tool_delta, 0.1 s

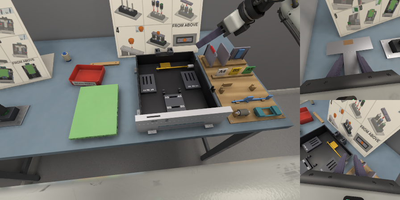R 215 322 503, -41 82 39, 69 0 73, 30. L -796 432 177, -6 82 57, 99 0 11, 53. Base. Head -6 56. Camera 443, 0 83 56, 100 0 0

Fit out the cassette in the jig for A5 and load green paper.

R499513488490500515500 L500500501500500500490
